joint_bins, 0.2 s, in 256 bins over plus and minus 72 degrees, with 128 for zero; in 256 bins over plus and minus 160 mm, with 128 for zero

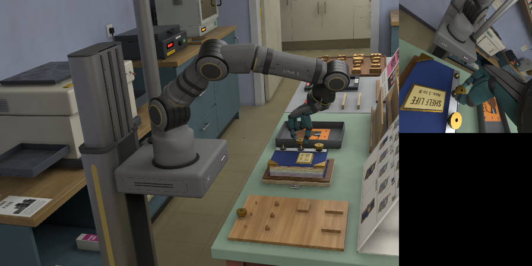R joints 31 45 43 73 -7 103 -142, 447 -5 86, 0 0 -100, -89 46 0, 10, tips 13 24 104, 13 54 105, 6 38 53. Torso joints 503. Base. Camera 636 -1274 588, -34 88 -34, 94 32 -10

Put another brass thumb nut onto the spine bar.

128 128 128 128 128 128 128 0 128 128 128 128 128 128 128 128 128 128 128 128 128
